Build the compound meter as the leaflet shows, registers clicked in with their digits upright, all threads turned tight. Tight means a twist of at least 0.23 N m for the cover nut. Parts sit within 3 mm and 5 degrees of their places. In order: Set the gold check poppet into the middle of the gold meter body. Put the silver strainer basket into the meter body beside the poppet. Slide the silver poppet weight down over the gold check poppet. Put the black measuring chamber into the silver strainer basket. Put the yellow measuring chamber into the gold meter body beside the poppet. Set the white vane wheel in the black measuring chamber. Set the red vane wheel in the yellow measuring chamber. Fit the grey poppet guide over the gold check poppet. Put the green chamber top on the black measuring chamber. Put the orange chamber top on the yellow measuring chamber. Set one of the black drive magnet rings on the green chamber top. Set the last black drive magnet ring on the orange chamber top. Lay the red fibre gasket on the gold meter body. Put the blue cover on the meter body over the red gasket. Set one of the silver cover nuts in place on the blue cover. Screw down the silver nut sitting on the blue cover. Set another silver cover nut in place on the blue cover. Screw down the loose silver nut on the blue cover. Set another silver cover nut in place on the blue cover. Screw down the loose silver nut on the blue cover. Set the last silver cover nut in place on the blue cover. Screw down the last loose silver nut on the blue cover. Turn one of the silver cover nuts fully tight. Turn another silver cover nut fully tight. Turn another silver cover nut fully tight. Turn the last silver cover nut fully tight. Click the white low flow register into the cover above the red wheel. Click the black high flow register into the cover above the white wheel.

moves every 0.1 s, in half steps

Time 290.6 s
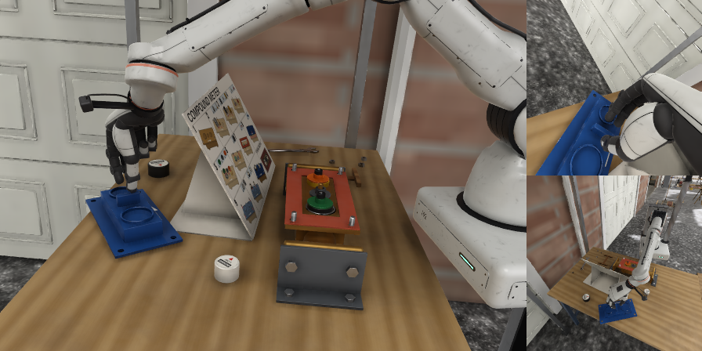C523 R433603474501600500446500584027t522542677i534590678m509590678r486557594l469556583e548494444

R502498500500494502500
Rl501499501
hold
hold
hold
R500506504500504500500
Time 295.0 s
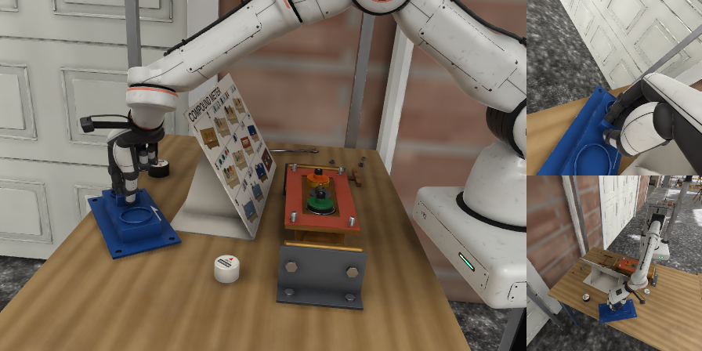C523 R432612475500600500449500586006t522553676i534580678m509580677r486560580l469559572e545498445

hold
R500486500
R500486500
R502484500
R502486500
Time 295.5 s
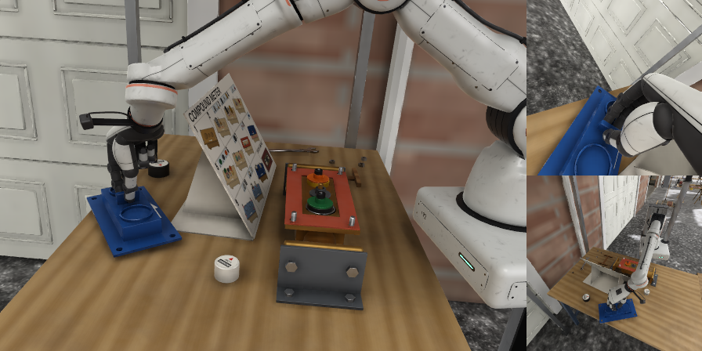C523 R432611475500600500448500586006t522553676i534580678m509580677r486560580l469559572e546497445

R502482500
R502484500
hold
R502492500
hold
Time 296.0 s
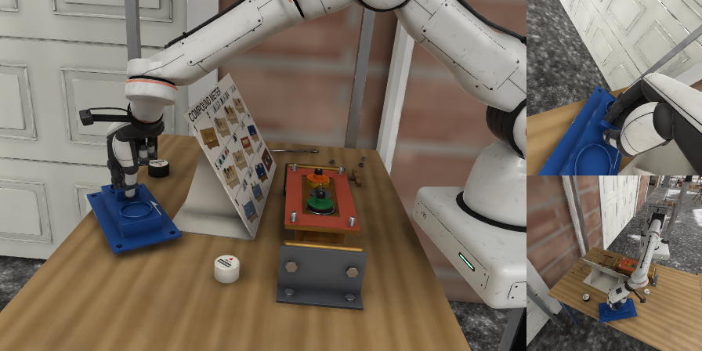C523 R432609475500600500448500586006t522553676i534580678m509580677r486560580l469559572e546497445

hold
R502492490500502500500
R500488480500504500500
R498486468500504500500
R497484458500506500500
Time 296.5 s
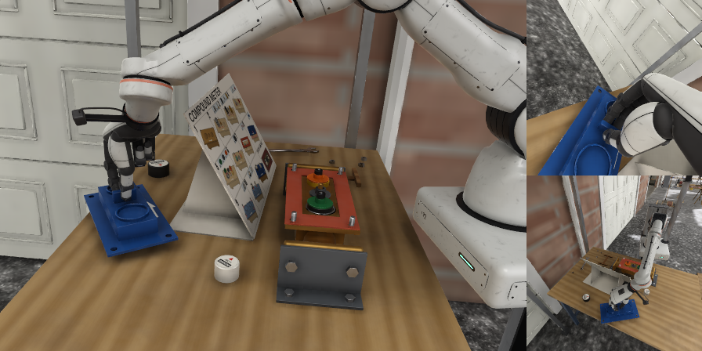C523 R432608470500600500451500587006t522553676i534580678m509580677r486560580l469559572e546497443

R497484448500508500500
R495480440500510500500
R495478428500512500500
R497478418500514500500
R501476414500518498500
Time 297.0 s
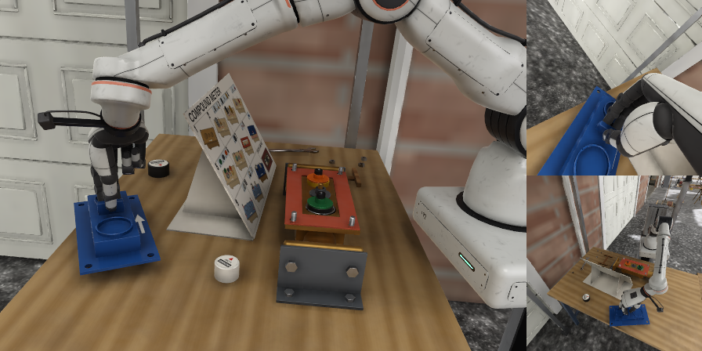C523 R430604451499600501462499592006t522553676i534580678m509580677r486560580l469559572e544500434

R505472414498520498500
R509472414498520500500
R513472416500522500500
R521474422500522498500
R529472426498522498500
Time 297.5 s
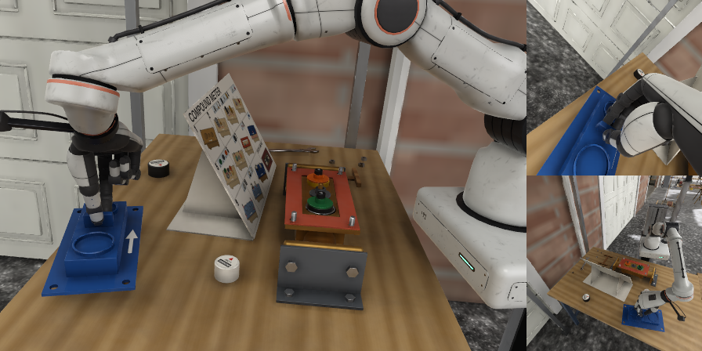C523 R433599430500600501479499598006t522553676i534580678m509580677r486560580l469559572e542507422

R541470433498520500500
R551468439498518500500
R563470451498516498500
R573468463500514498500
R582468477500512498500
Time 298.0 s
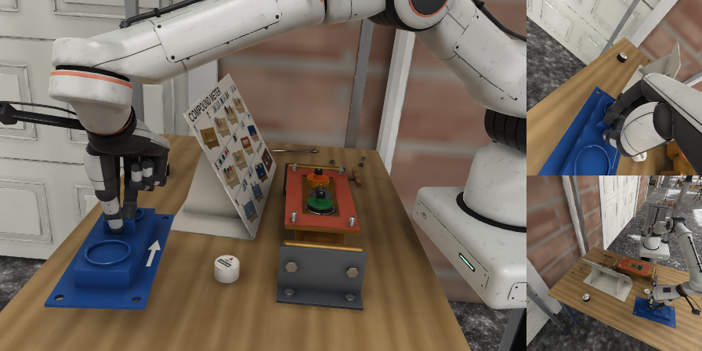C523 R447592414499600500496500600006t522553676i534580678m509580677r486560580l469559572e548500415

R590466487498510498500
R592466497498506498500
R590466505500504498500
R590464513
R588462517500502496500
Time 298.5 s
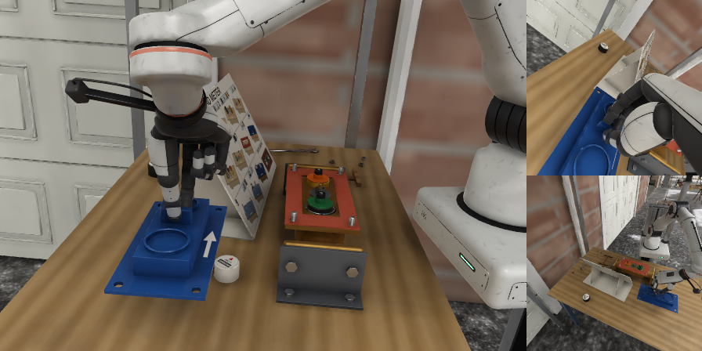C523 R473583412498600500502500600006t522553676i534580678m509580677r486560580l469559572e565481417

R586458521
R586458527
R582456531
R581456535
R579456541
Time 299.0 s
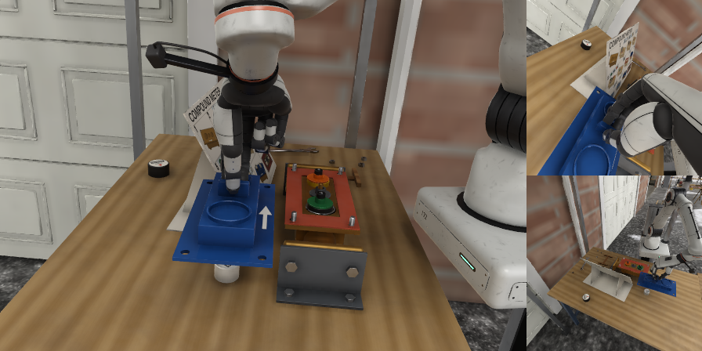C523 R495573419499600500502500600006t522553676i534580678m509580677r486560580l469559572e584468425

R579458547
R577462553
R575468557
R569478563
R567484569
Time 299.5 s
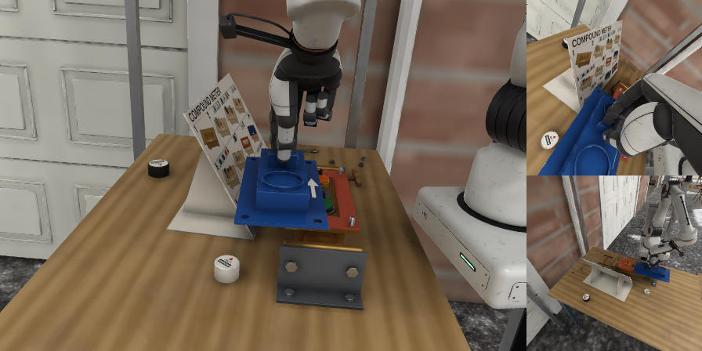C523 R514566433499600499502501600006t522553676i534580678m509580677r486560580l469559572e605460436

R565494573
R563500575502502498500
R559506575
R555510577
R553516575502502498500
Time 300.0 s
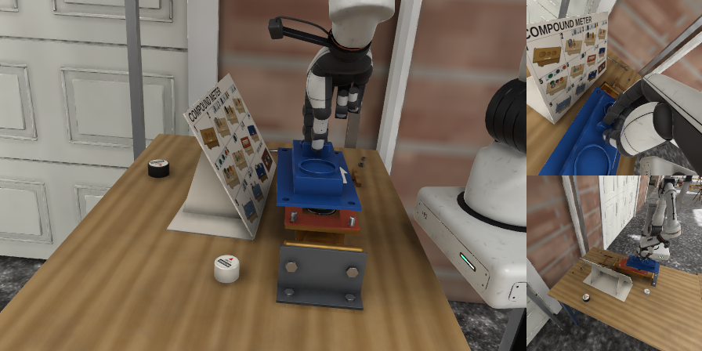C523 R530568453499600499503501600006t522553676i534580678m509580677r486560580l469559572e624459443

R549516571
R543516565i496481491m498484492r499501499
R537514559
R531512550502502500500
R527508540
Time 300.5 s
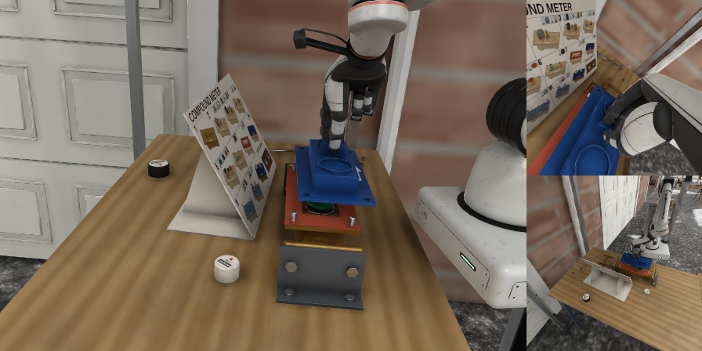C523 R540573469499600499504501600006t522553676i534580677m508580677r485561579l469559572e635461443

R520506530
R514504522
hold
R502496504
hold
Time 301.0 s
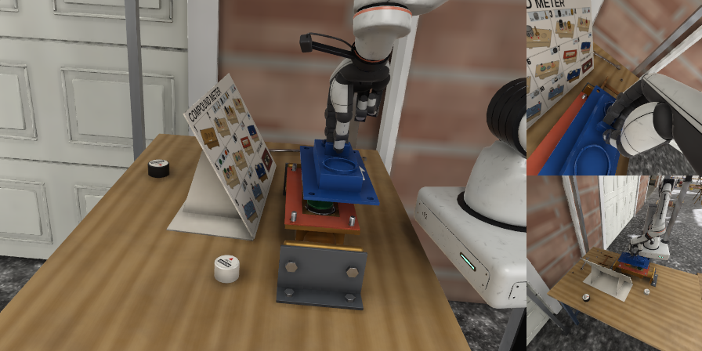C523 R542574472500600500504500600006t522553676i534580677m508580677r485561579l469559572e637461442

hold
hold
hold
hold
R498496502
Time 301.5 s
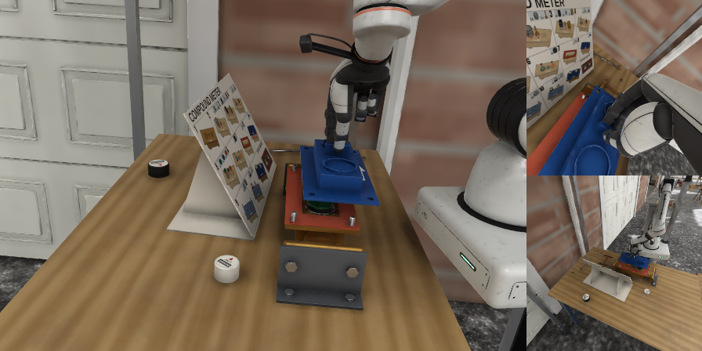C523 R542574472500600500504500600006t522553676i534580677m508580677r485561579l469559572e637461442

hold
hold
hold
R498494498
R496496496
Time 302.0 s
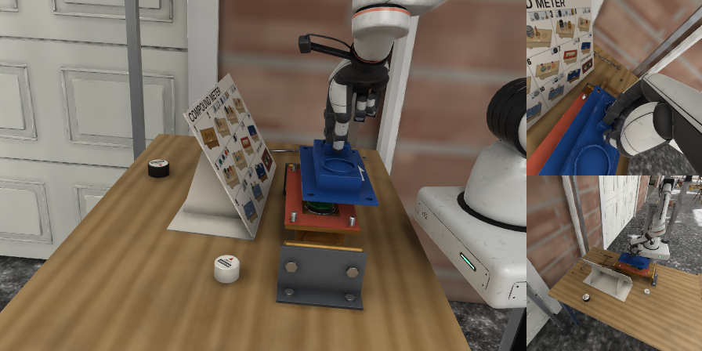C523 R542575472500600500504500600006t522553676i534580677m508580677r485561579l469559572e636461442

R490500494
R486502492500502500500
R482502490
R482504490
R484504492498500500500
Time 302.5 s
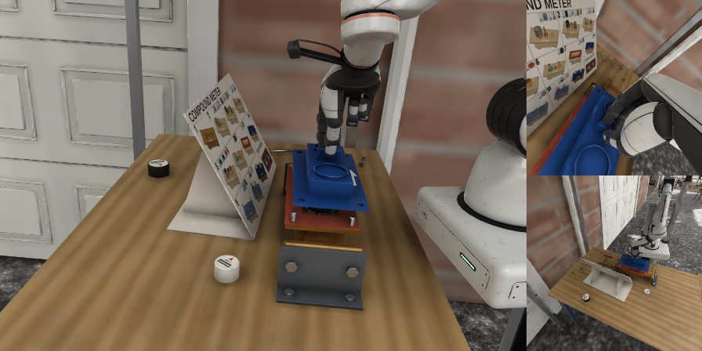C523 R537577470500600500505500600006t522553676i534580677m508580677r485561579l469559572e630460442

R486504492498502500500
R490504494
R496506496
R500506498
R500504500
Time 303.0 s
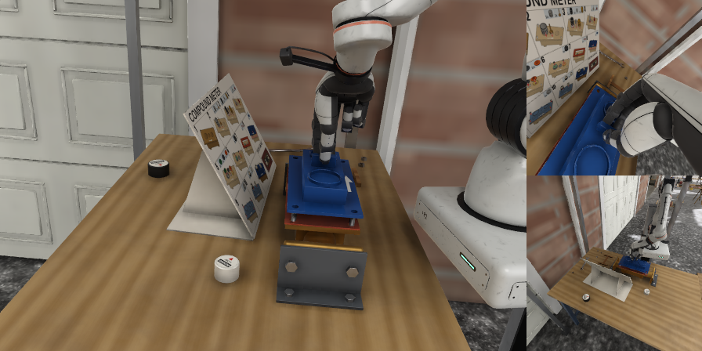C523 R535580469500600500506500600006t522553676i534580677m508580677r485561579l469559572e625460442

R500504500
R500504500
R502506500
R502506502
R502506502t506536484i495481492r500501500
R502510500
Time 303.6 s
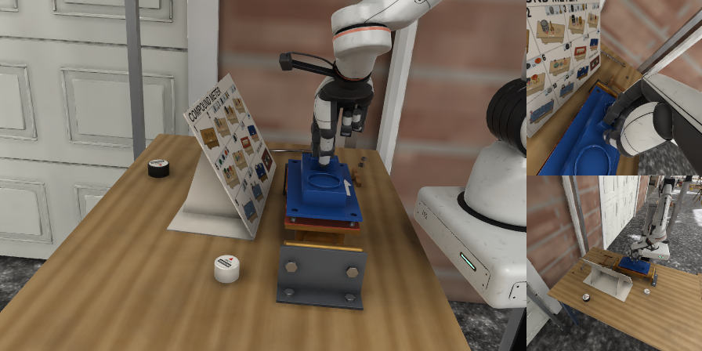C523 R535582469500600500506500600005t522553676i534580677m508580677r485561579l469559572e624459442

R502516500
R502518500
R504522500t505536484i497482493
R504524500
R504526500
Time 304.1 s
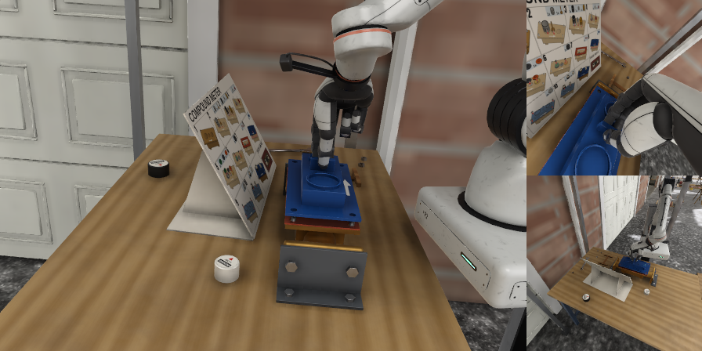C523 R535582469499600500506500600005t521553676i533580677m508580677r486561580l469559572e623459442

R504526500
hold
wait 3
R504516500
R504512500
R502508500
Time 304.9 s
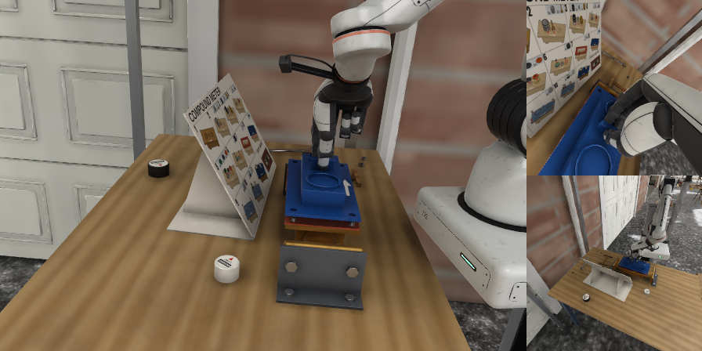C523 R535583469499600500506500600005t521553676i533580677m508580677r486561580l469559572e623459442

R502504500
hold
R502504502
hold
hold
R504504502
hold
R504502502
R504502502
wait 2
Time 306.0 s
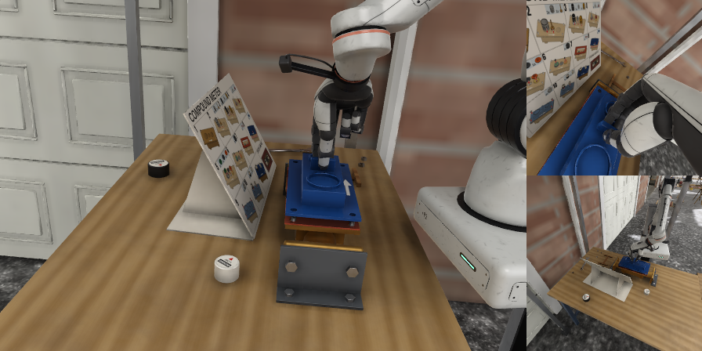C523 R535582469500600500506500600006t522553676i533580678m508580677r486561580l469559572e623459442

R504500502500498500500
R502498502
R502494500
R498490498
R498488500
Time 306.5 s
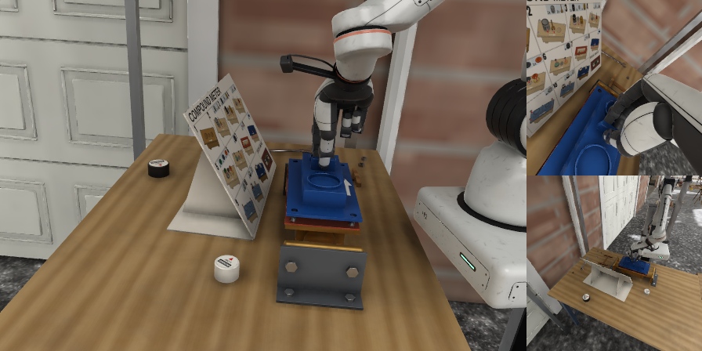C523 R535582469500600500505500600006t522553676i533580678m508580677r486561580l469559572e624459442

R498490500
hold
hold
hold
hold
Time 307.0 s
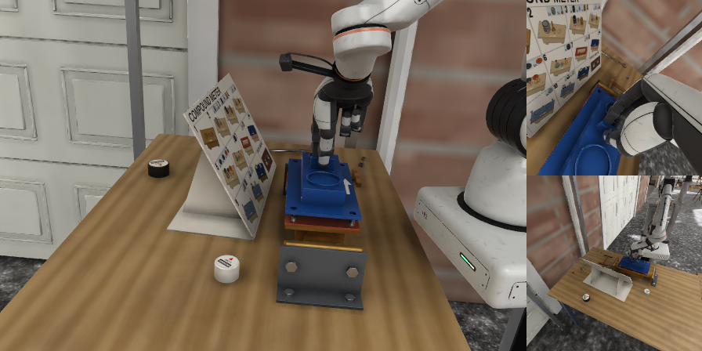C523 R535582469500600500505500600006t522553676i533580678m508580677r486561580l469559572e624459442

R502494502500498500500
hold
R502496502
R500500502
R500502502
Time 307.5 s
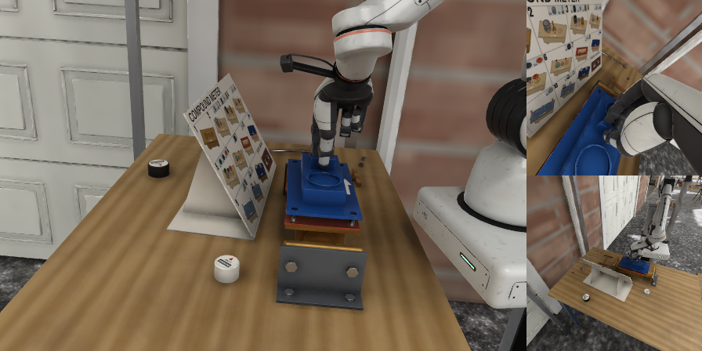C523 R535582469500600500504500600006t522553676i533580678m508580677r486561580l469559572e624459442

R502502500
R502502500
R502504500
R500506500
R500506500
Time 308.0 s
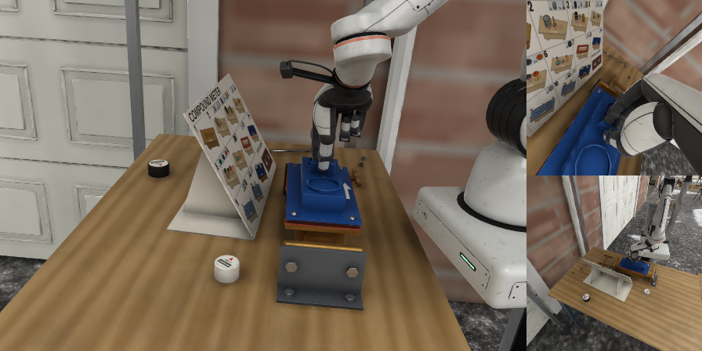C523 R535585469500600500505500600006t522553676i533580678m508580677r486561580l469559572e622459442

R500504500
R502504500
R502504500
R502506502t504536484m499483491
R502508502
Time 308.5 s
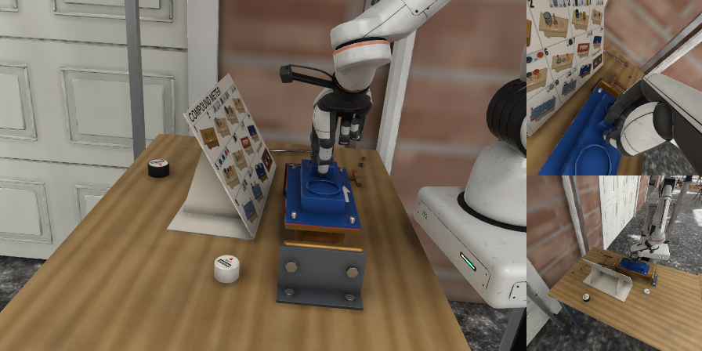C523 R535586469500600500504500600005t521553676i533580678m508580677r486561580l469559572e620459441

R500494500
hold
hold
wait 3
R502500502t503533486i498483493m500485492
Rt501515495i499492497m500493497
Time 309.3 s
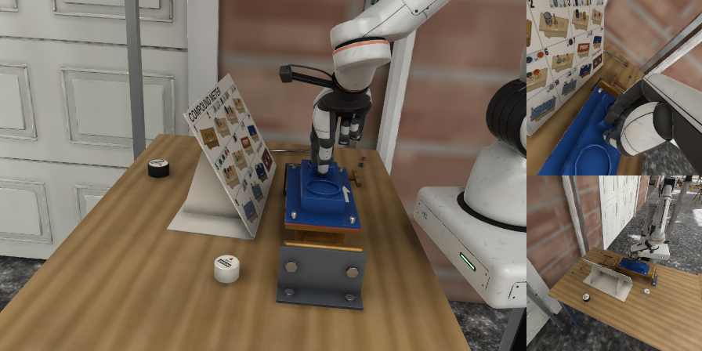C523 R535586469500600500504500600006t521553676i533580678m508580677r486561580l469559572e621459442

Rt500499500i499500500m499500500l500500501
Ri499501500m499501500l500500501
Rt500499500i500502500m500502500l501500500
Rt500499500i500503500m500502500l501500500
Rt500497500i500504500m500504500
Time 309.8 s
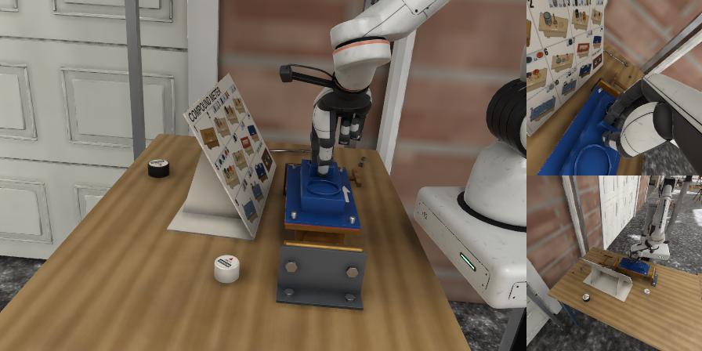C523 R535586469500600500505500600011t522550676i533582678m508582677r485561580l469559573e621459442

Rt500491499i500508500m500509500r500497504l501498505
Rt500492500m501507501r500498504l500499505
R500500500t500495500i501505500m501505501r500497509l501497508
Rr500500506l501498506
R500484500m500501500r500499504l500500504
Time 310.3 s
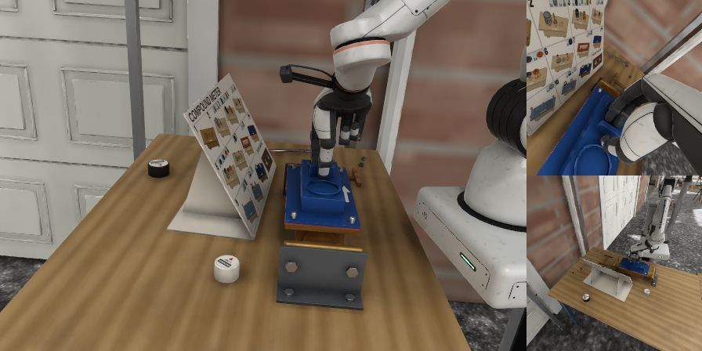C523 R535587469500600500505500600027t521542676i533591678m509590678r486558588l469556581e621459442

R500462500r500500503l501500502
R506448500r500500503l501500502
R510446500r500500503
R516460500r500500503l501499502
R524478500r500499502
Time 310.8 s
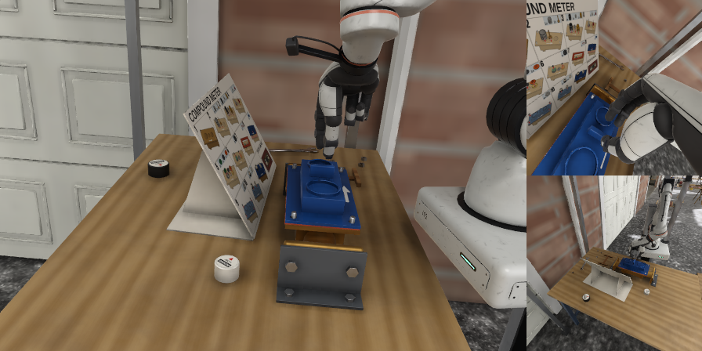C523 R536575469499600500504500600028t521542676i534591678m509591678r486558592l470556584e631460442

R520494502
hold
hold
R500500500
Rt500497501i500505502m500498499
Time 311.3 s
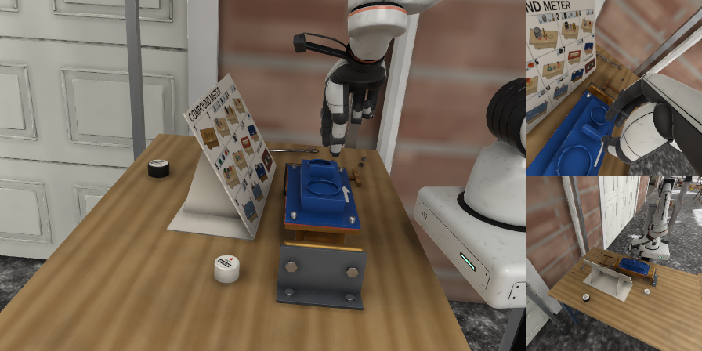C523 R540574469500600500504500600028t521542676i534591678m509591678r486557593l470555585e634461443

Rt499483503i498521504m499484487
Rt499463503i494540503m499473462
Rt500453499i490547497m500472445
Rt501459496i491536494m501490449
Ri493519495m501498471
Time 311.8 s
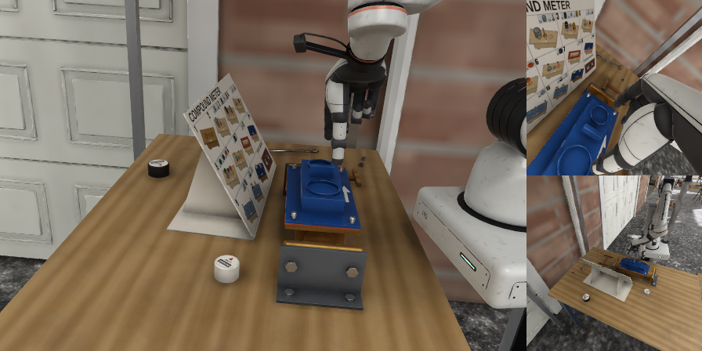C523 R540574469500600500504500600085t521494678i525641678m508560622r486557593l470555585e634461443

Ri497507498m501499488
Rm500500492
hold
B500494500
B500482500
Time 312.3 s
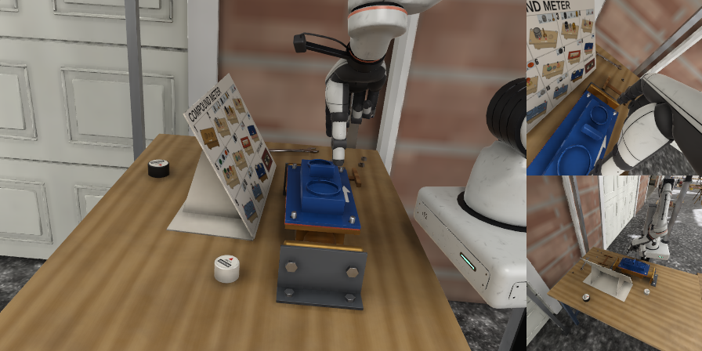C523 R540574469500600500504500600100t521484675i522649676m508562605r486557593l470555585e634461443

B500467500
B500454500
B500447501
B500446501
B500451500
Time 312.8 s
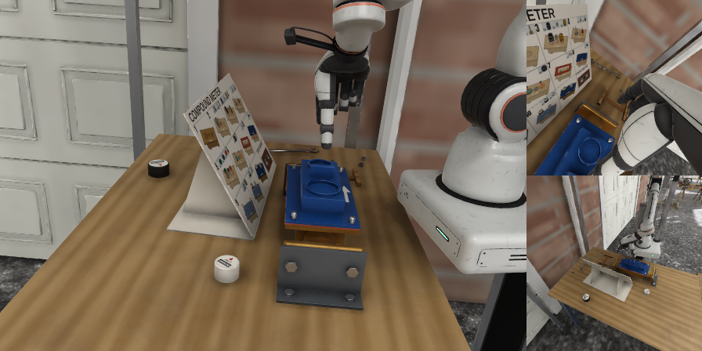C523 R537574491500600500504500600100t521484675i522648676m508562605r486557593l470555585e631461467

B499461500
B499475500
hold
hold
hold
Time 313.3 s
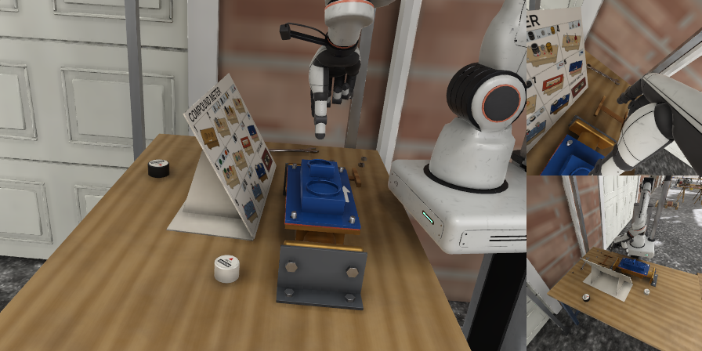C523 R535574505500600500504500600100t521484675i522648676m508562605r486557593l470555585e630461479

hold
hold
hold
hold
R500496502t500504501
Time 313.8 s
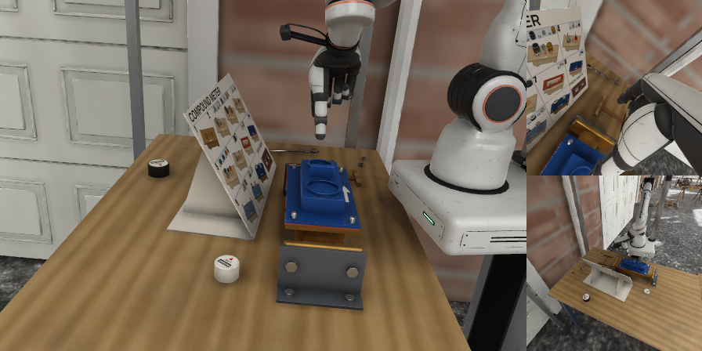C523 R535574505500600500504500600100t521484675i522648676m508562605r486557593l470555585e629461479

R494478512500494500500t500510502i500494502
R486462528500488500500t500515501i500489502
R471464556500480500500t500513500i500489501
R459476583500474500500t500510500i500489500
R453488595500468500500t500510500i500490500
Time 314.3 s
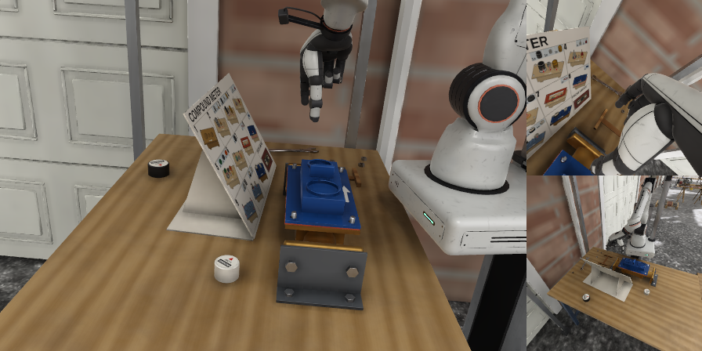C523 R530567514500600499492501600078t522500677i522636678m508562605r486557593l470555585e632461476

R451496597502466500500t500513500i500488500
R453500595504464502500t500512500i500488500
R455502589504462504500t500510500i500489500
R459502585502462504500t500509498i500488498
R461504579502464504500t500509492i500488491
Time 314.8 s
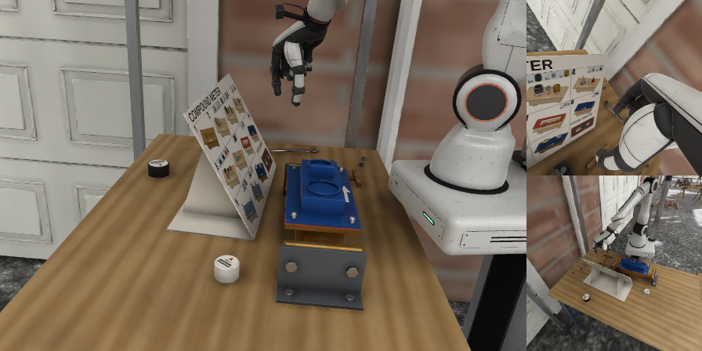C523 R517567542501600498456502590050t522518677i522616678m508562605r486557593l470555585e620460475

R465506572502466504500t500510485i500488484
R469506562502470504500t500507486i501489481
R473506554502474504500t500502493i502490487
R477508548502476502500t501505491i502490494
R479510544502478502500t502510493i501491499
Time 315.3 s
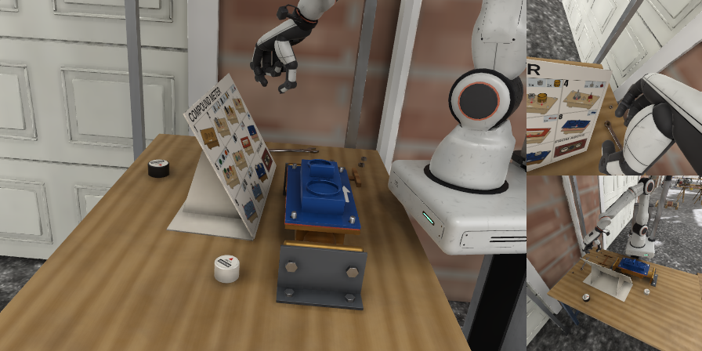C523 R508569559501600499432502574029t522529661i524597657m508562605r486557593l470555585e608460482

R481510540502480502500t502512494i501495500
R483508538502480502500t501509498i500496500
R481510538502480504500i500498500
R481512538500480504500t500498500i500499500
R481514538500480502500t500503498i501494497m500500499r500500499l500501498
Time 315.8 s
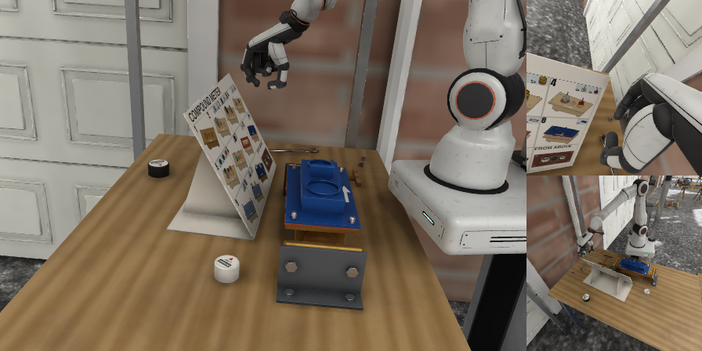C523 R503572570501600500419500559014t524541654i524592657m508562605r486557593l470555585e600461491

R479516540500478502500t500499500i500499499m500500501r500500501l500501500
R477518542500474502500t501504499i501496498m501500500r499500500
R475524548500472502500t501511497i501490496m500500497r500501497l500500498
R473530554500470502500t500502500i500499500m500500501r500500499l501500500
R471540558500466502500t500498501i499504502r500500501
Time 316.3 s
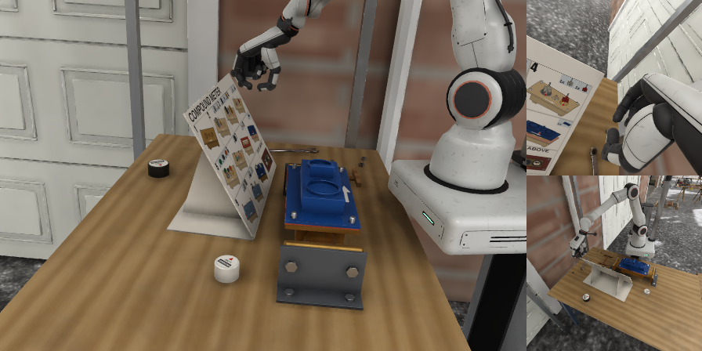C523 R496578584501600500407501537003t525549652i526583653m509561603r486558591l470556583e589468506

R469546560500464502500t500494503
R469556560498462502500l500500501
R471564556498462502500
R473576550500464502500
R477586544500464502500
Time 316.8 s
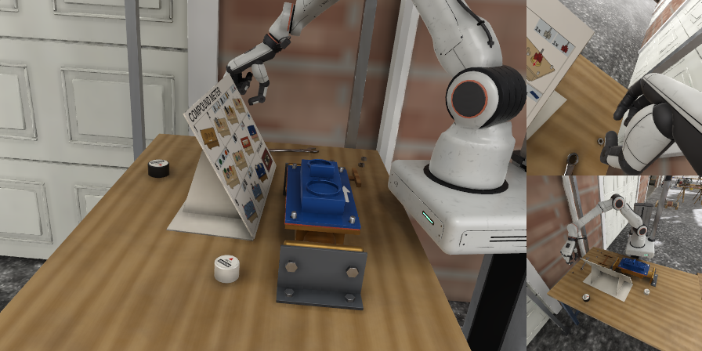C523 R488594600501600500400501502012t525543655i525590656m509562606r486557594l470556585e576486529

R480596536500464502500
R486600528500468502500
R492594516500474502500
R496580508500480502500
R498560502502486502500
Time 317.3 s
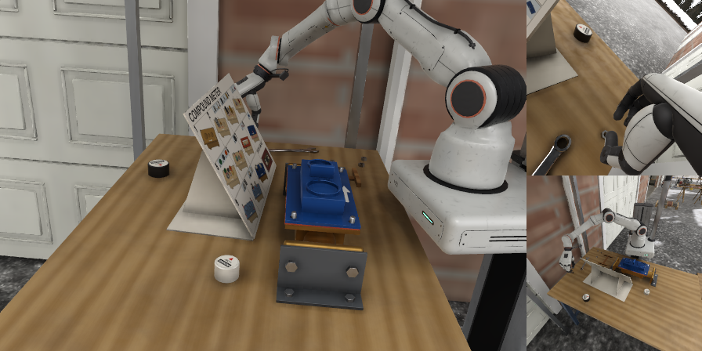C523 R484617607501600499403501475012t525543655i525590656m509562606r486557594l470556585e568511544

R500542500502492502500
R502518498
R502504498
R502498498500500500500
hold
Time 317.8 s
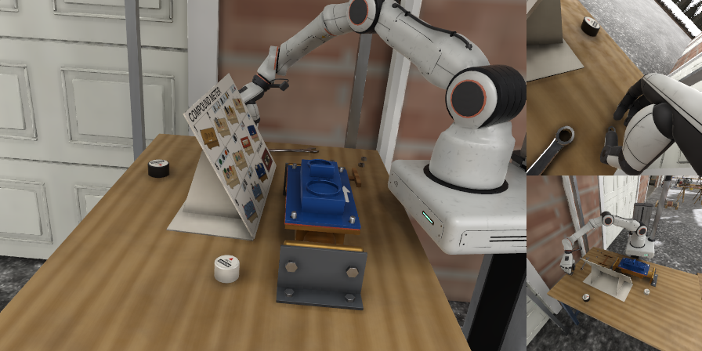C523 R484625607500600500405500470012t525543655i525590656m509562606r486557594l470556585e567516545

hold
hold
hold
R502496498
R502496496
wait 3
R504500498
